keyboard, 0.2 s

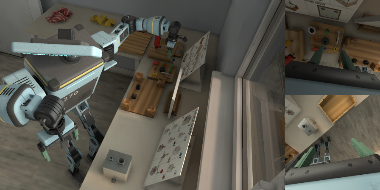R -238 778 460, 0 100 0, -67 0 -74, 110. L 265 1017 1375, 0 100 -1, -33 -1 -94, 52. Base. Camera 1234, 5 72 69, 100 -7 0

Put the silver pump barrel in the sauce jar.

L> d22 f21 w45 q1
